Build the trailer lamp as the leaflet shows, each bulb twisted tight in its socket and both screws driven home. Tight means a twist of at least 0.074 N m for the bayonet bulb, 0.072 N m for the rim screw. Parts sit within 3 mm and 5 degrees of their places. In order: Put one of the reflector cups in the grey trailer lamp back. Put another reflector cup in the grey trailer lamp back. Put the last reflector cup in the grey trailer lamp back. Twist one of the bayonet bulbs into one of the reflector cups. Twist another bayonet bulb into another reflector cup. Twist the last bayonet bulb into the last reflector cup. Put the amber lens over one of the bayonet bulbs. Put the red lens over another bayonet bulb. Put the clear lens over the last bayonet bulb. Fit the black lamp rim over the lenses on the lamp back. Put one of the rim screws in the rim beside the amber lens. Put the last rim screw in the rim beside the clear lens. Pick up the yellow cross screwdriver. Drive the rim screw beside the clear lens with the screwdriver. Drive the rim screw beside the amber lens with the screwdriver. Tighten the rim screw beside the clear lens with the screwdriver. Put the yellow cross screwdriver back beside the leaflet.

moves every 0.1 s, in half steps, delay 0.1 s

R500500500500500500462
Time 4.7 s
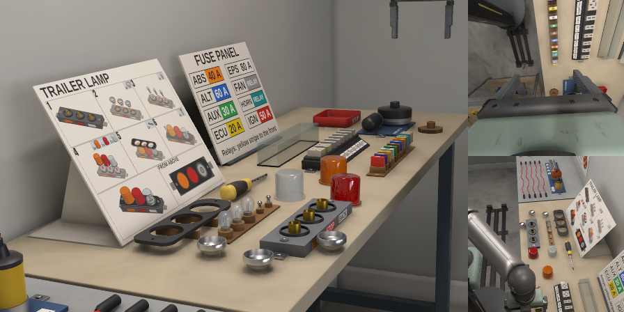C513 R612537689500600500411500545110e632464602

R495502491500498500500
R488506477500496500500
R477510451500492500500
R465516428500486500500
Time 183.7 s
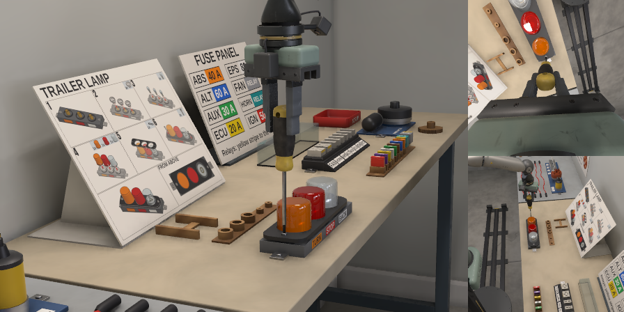C513 R520557533500600500575500434031e605469525

R500500502500400500500
R500498500500398500500
R500498500500396500500
R500500500500396500500
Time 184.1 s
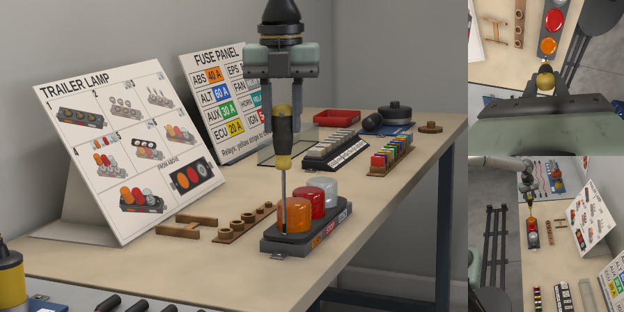C513 R520557533500600500600500494031e605468530

R498500500500398500500
R498498500500398500500
R500500500500396500500
R500500500500396500500
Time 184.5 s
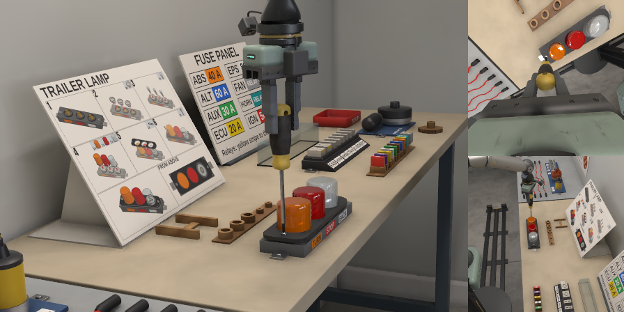C513 R520557533499600500567501574031e605466536

R500500500500398498500
R500498500500398500500
R500500500500396500500
R500500500500396500500
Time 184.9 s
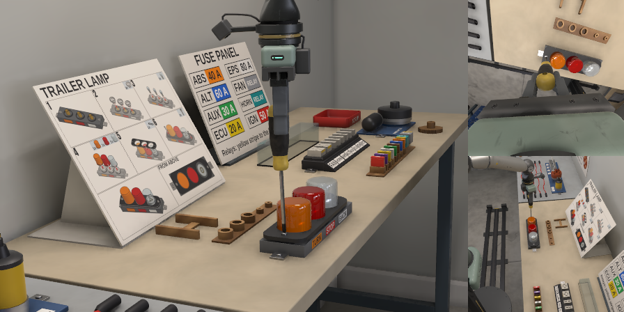C513 R520557533500600500493500600031e604465541

R498500498500398500500
R500500498500398500500
R502500500500396500500
R500500500500396500500
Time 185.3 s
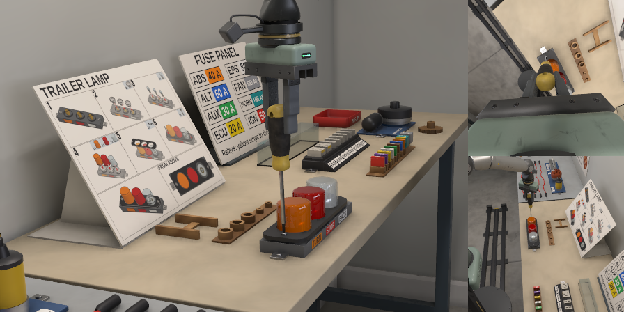C513 R520557533500600500431500572031e603465544

R500500500500396500500
R500500500500398500500
R502498500500398500500
R502498500500396502500
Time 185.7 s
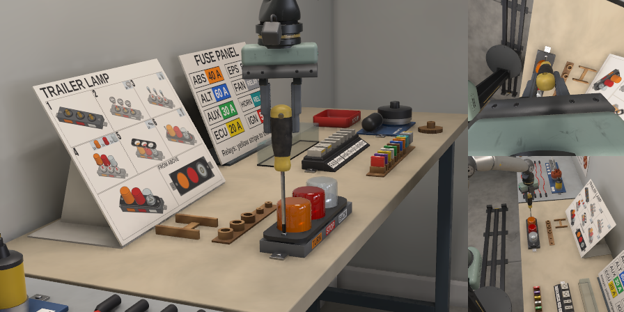C513 R520557533500600500400500491031e602465550

R500500500500396502500
R500500500500404500500
R500504500500440500500
R500506498
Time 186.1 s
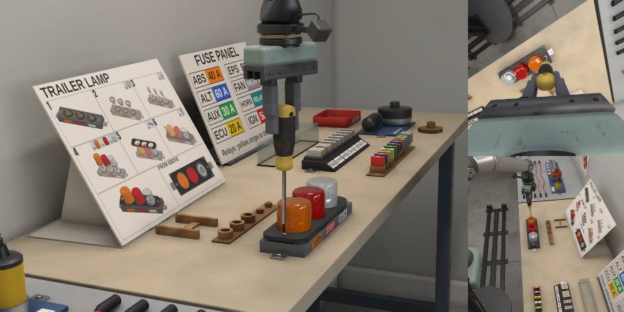C513 R520557533500600500432500426031e602465553

hold
hold
R500502500
hold
R500502500498506500500
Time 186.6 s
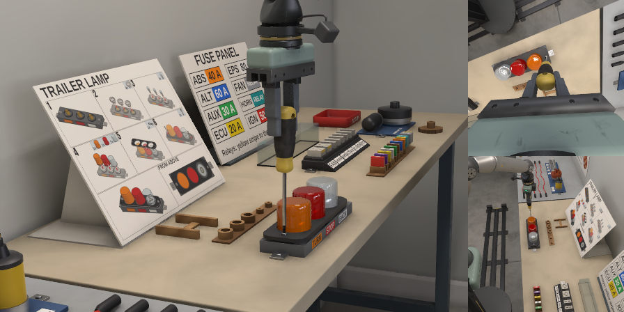C513 R520558533500600500435500424031e602465553

R500502500498544500500
R500502500500584500500
R500504498500600498500
R498504500500602498500
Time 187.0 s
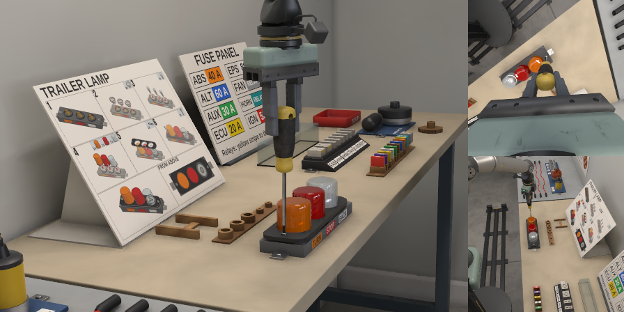C513 R520558533500600500409500458031e602465550

R500504500500602500500
R500504500500602500500
R500504500500602500500
R500504500500602500500
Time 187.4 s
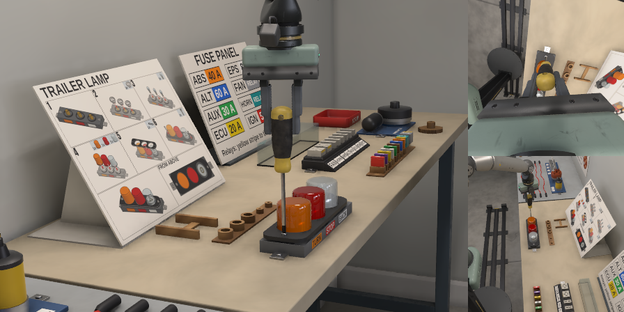C513 R520558533500600500403500525031e603465547

R500504500500604500500
R500504502500604500500
R500502500500602498500
R500502500500594500500
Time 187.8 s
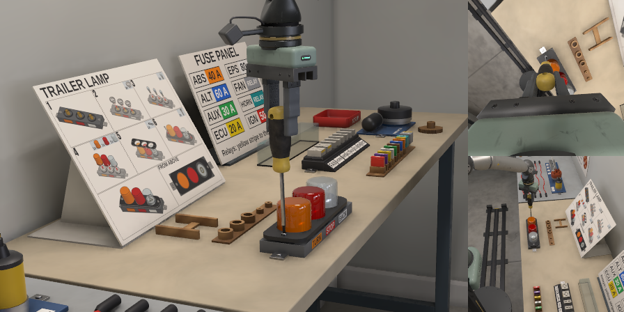C513 R520558533500600500458500591031e603465542

R500502500500554500500
R500502500500512500500
hold
hold
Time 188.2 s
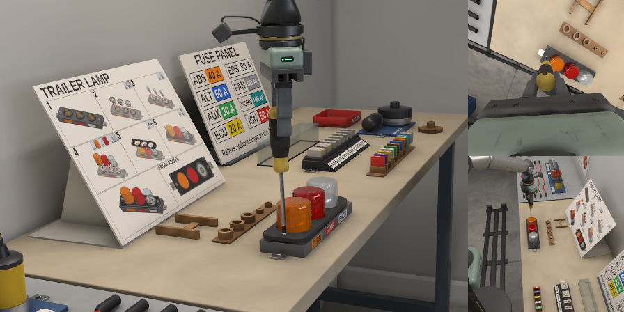C513 R520558533500600500490500599031e604466540

R500504500500514500500
R500504500500528500500
R500504500500534500500
R500504500500536500500
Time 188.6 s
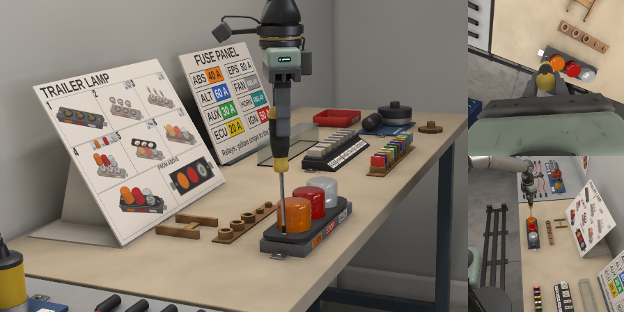C513 R520558533500600500500500600031e604466540

R500504500500536500500
R500504500500536500500
R500504500500536500500
R500504500500536500500
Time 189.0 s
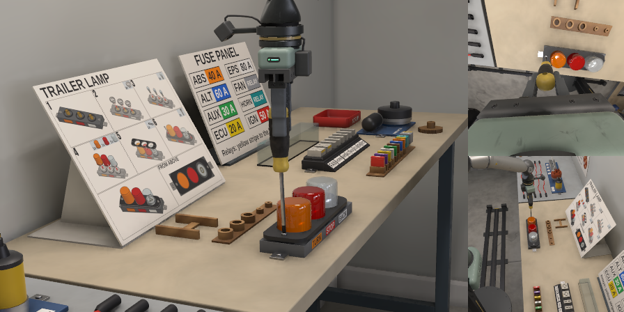C513 R520558533500600500531500595031e604466537

R500504500500536500500
R500504500500534500500
R500504500500526500500
R500504500500518500500
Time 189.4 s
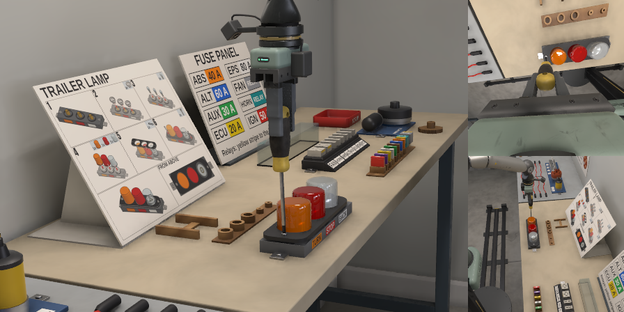C513 R520558533500600500552500585031e604466536

R500504500500514500500
R500504500500512500500
R500504500500512500500
R500504500500512500500
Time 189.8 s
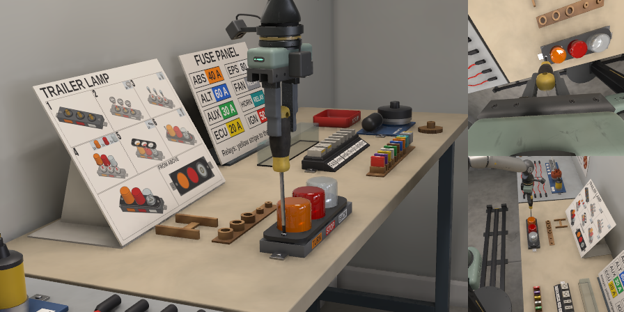C513 R520558533500600500562500579031e604466535

R500504500500512500500
R500504500500512500500
R500504500500514500500
R500504500500514500500
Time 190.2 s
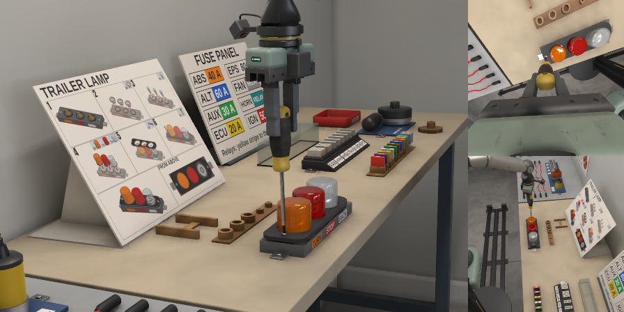C513 R520558533500600500569500572031e604467535

R500504500500512500500
R500504500500514500500
R500504500500524500500
R500500500500496500500
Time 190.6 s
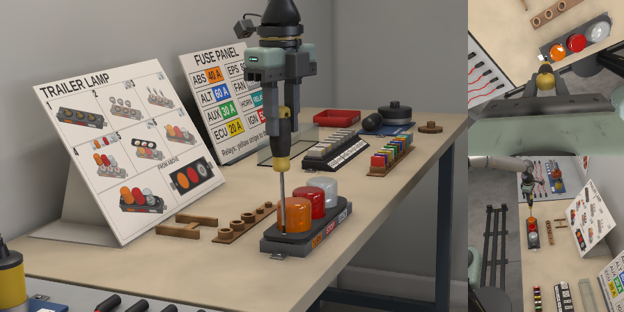C513 R520558534500600500577500564031e604467534

hold
hold
hold
hold
R500484500500492500500
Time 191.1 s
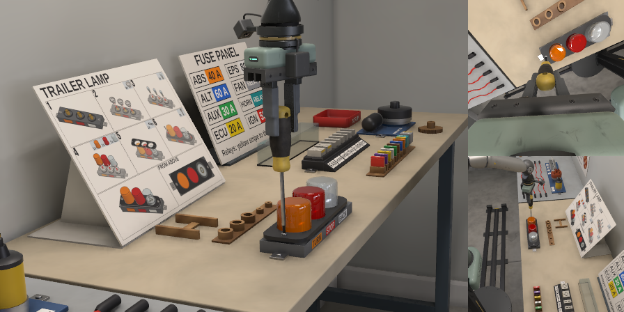C513 R520558533500600500574500567031e604467534

R500464502500476500500
R505440511500446500500
R512424523500416500500
R522424543500402500500
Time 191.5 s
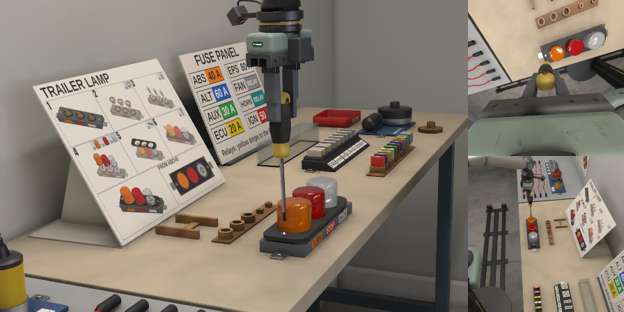C513 R521548535500600500550500586031e608463539

R532440560500398500500
R538460574500396500500
R542476581502396500500
R541492583502396500500
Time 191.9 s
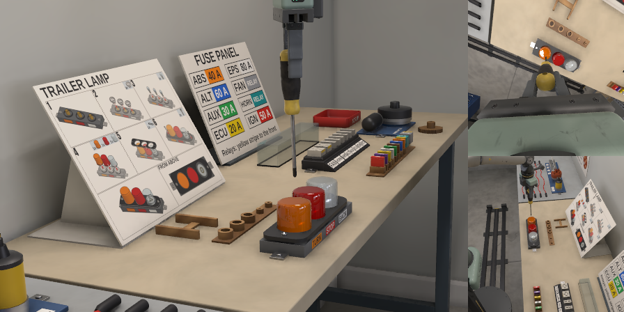C513 R528536549499600499474500597031e618457550

R543502585500396498500
R543510585500396498500
R541518583502396500500
R540532577502396500500
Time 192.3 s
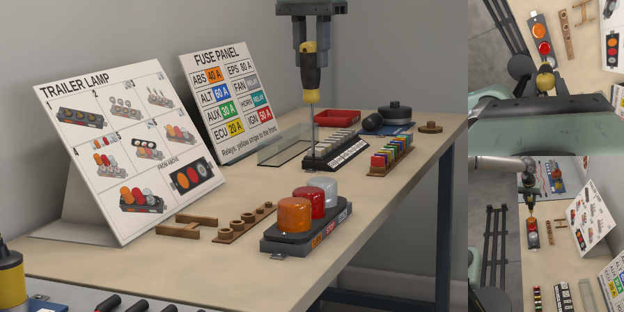C513 R536537566500600499418500557031e623455555

R535544570500398500500
R527554553500406500500
R516556534500420500500
R508544515500444500500
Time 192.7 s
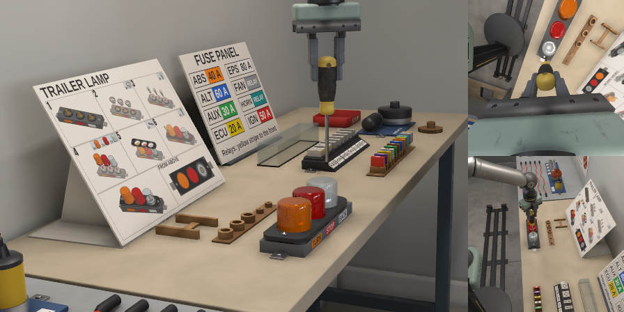C513 R544546581500600500401500484031e625455559

R504528504500468500500
R500512500502486500500
hold
R500500500500498500500
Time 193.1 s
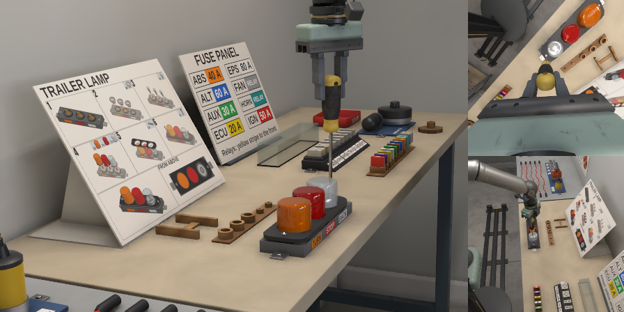C513 R545554583500600500410500457031e623455560

hold
hold
hold
hold
R498508500
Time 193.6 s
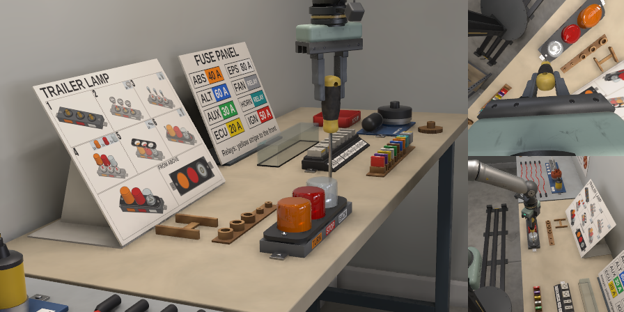C513 R545554583500600500410500456031e623455560

R498518500
R500520500
R502514500
R500508500
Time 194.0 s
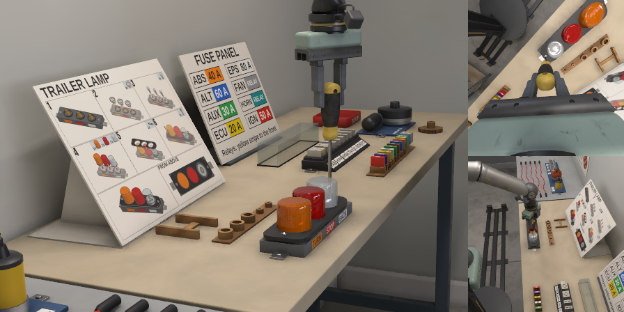C513 R545557583500600500410500456031e621456560

R500506500500508500500
R500504500500544500500
R500502500500582500500
R500504500500598500500
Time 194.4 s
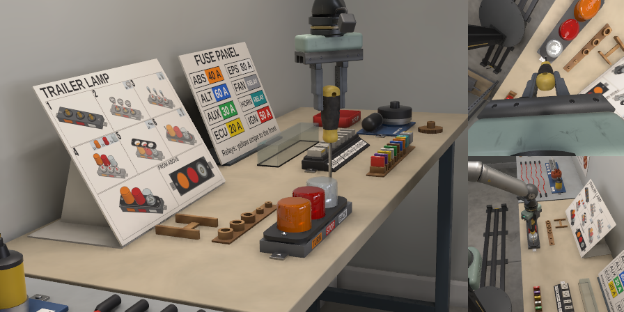C513 R545558583500600500402500478031e621456560

R500504500500600500500
R500504500500602500500
R500504500500602500500
R500504500500600500500
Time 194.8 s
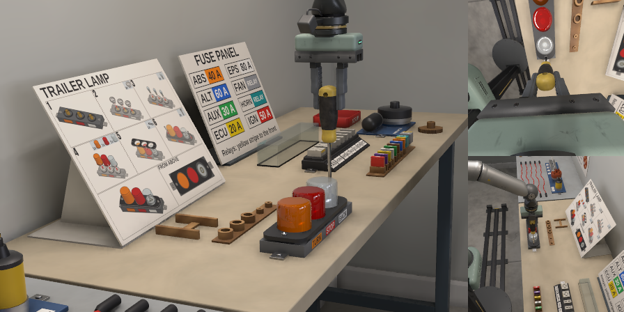C513 R545558583500600500415500553031e620456558

R500502500500600500500
R500502500500602500500
R500502500500594500500
R500502500500554500500
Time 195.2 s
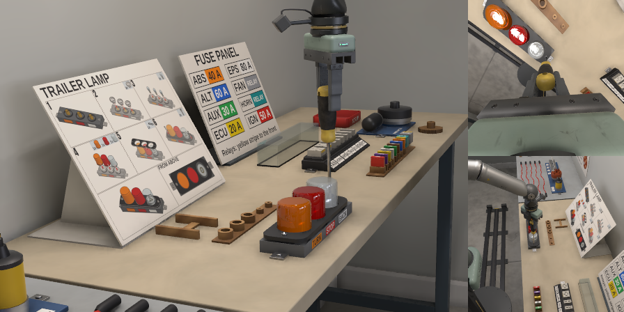C513 R545558583500600500484500599031e619457555

R500500500500512500500
R500500500500496500500
hold
hold
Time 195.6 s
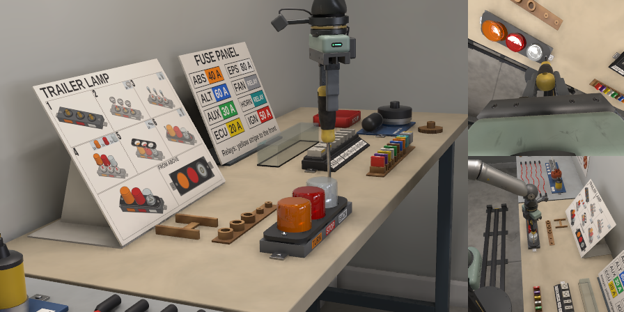C513 R545558583500600500489500599031e619457555

R500502500500516500500
R500504500500530500500
R500504500500534500500
R500504500500536500500
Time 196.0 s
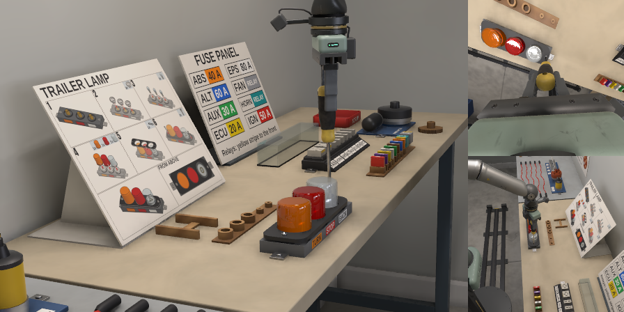C513 R545558583500600500507500600031e619457555

R500504500500538500500
R500504500500536500500
R500504500500536500500
R500504500500538500500
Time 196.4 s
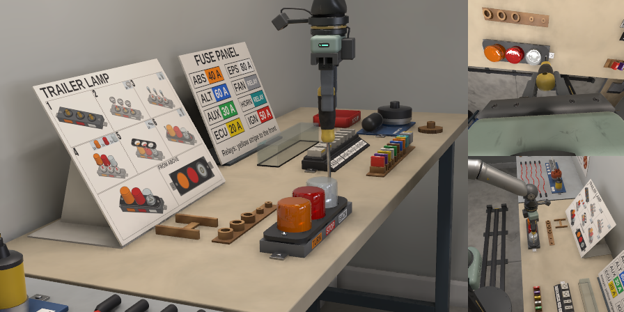C513 R545558583500600500534500594031e619457554

R500504500500538500500
R500504500500536500500
R500504500500526500500
R500504500500518500500
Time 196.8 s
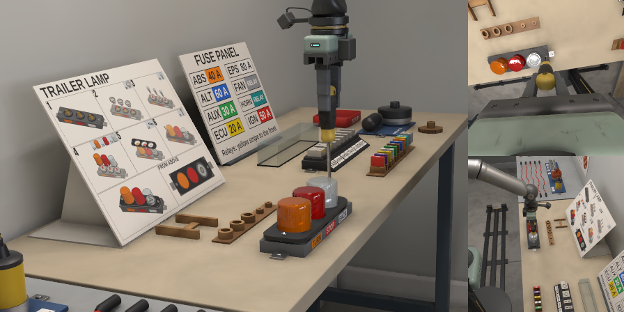C513 R545558583500600500556500583031e618457553

R500504500500514500500
R500504500500514500500
R500504500500514500500
R500504500500514500500
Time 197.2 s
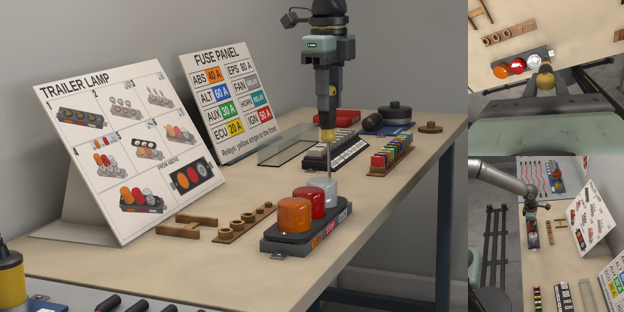C513 R545558583500600500563500577031e618457552

R500504500500514500500
R500504500500514500500
R500504500500514500500
R500504500500514500500
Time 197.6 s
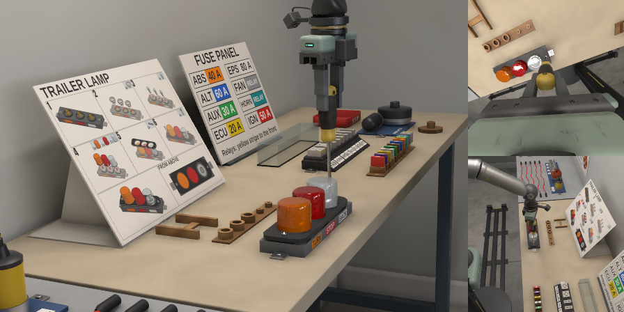C513 R545558583500600500570500571031e618457552

R500504500500514500500
R500500500500500500500
hold
hold
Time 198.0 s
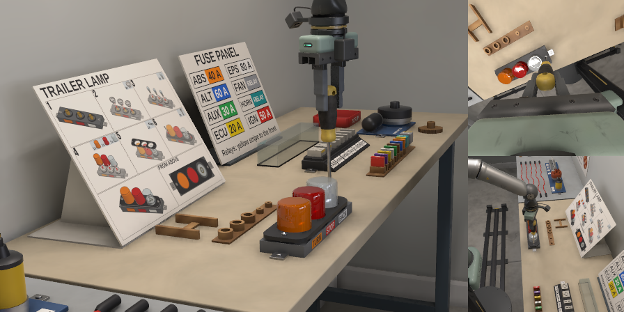C513 R545558583500600500572500569031e618457552

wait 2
R500498500
R496486504502494498500
R491474509504486496500
R475478526511464491500
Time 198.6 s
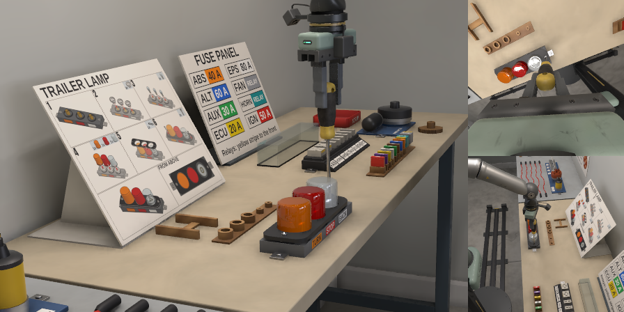C513 R544555584501600502568498573031e618457552

R457488544520440486500
R446502553522430480500
R446510555521428474500
R446514557519430470500
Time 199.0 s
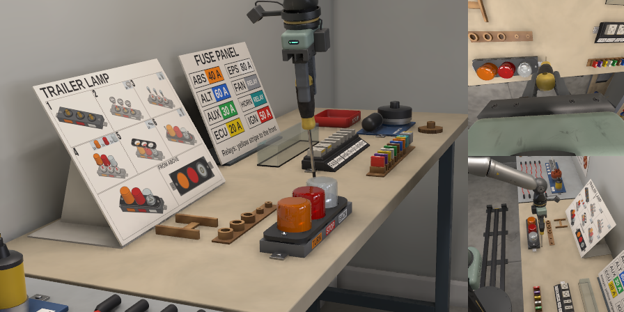C513 R533555595511597520522478595031e604464550

R447516559518430468500
R449520559516430465500
R447522559512432461500
R447524559511434457500
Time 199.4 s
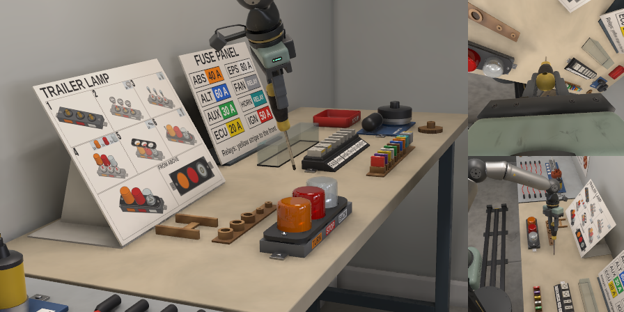C513 R523558607520590538471469590031e591472551

R449528561511436455500
R451534561509438451500
R454542557507444450500
R463554544505456456500
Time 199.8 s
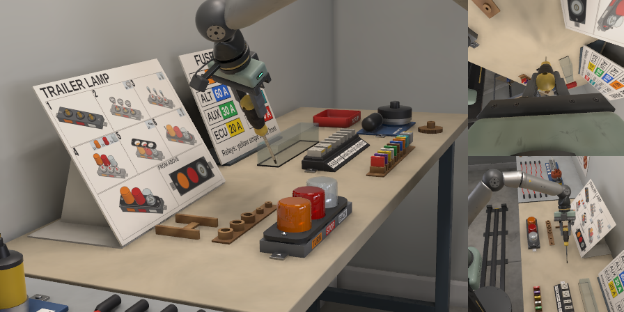C513 R512565620529578556424484562031e576488555

R475562526501468468500
R483558504496482485500
R489550487490494501500
R487554470479498512500
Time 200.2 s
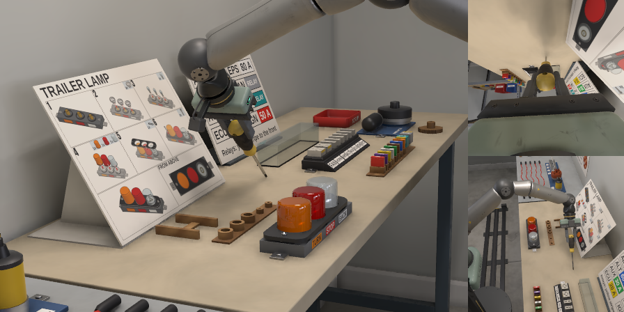C513 R506579624531573561411500545032e566502559

R482568460466500518500
R482570464462502520500
R483570468464500518500
R488564477470500515500
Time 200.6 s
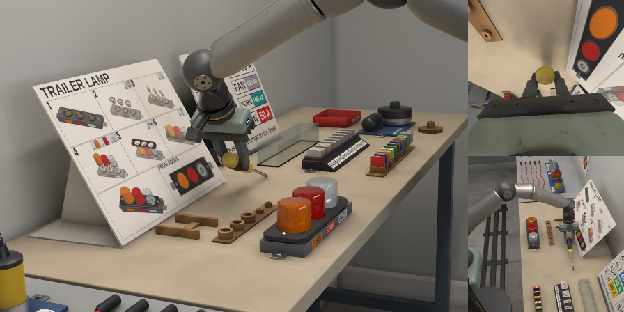C513 R502592617522588543411500545032e567502563

R494550485479500512500
R495540491487500507500
R497532494
R498520496
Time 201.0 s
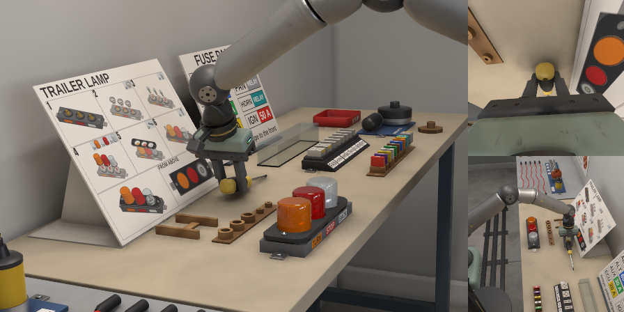C513 R501604614516594531411500545032e566504569

hold
hold
R500500500500500500500
hold
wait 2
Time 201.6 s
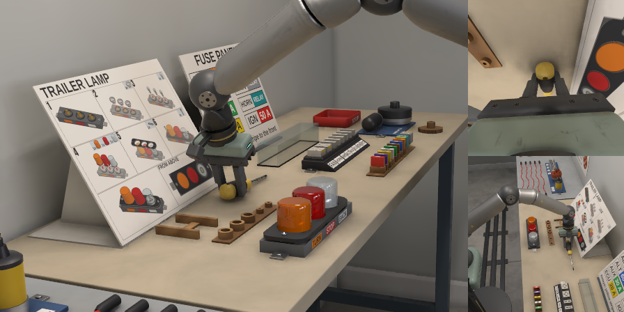C513 R501604613516594532411500545031e566505569

R500500500500500500515
hold
hold
hold
